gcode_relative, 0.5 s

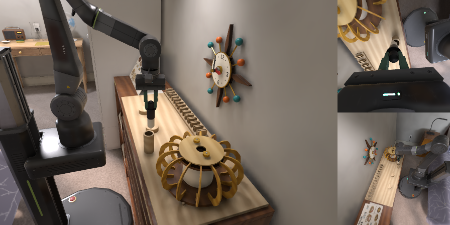R 371 -121 260, 1 0 -100, -98 21 -1, 25. Base. Camera 196 -855 655, 28 82 -49, 95 -31 4

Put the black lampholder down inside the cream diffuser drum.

G91 G1 X64.7 Y-92.6 Z50.3 A0.0 B0.0 C0.0 S0.0
